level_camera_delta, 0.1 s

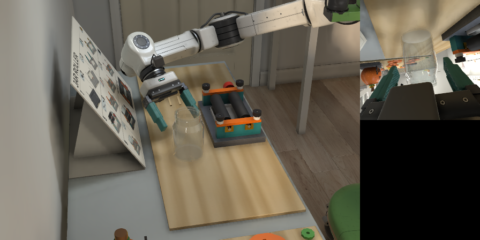R -20 698 1108, 48 57 -66, 81 0 59, 93. Base. Camera 796, -1 54 84, 100 3 0

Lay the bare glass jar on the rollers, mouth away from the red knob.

R513515483500500500500 B500500500
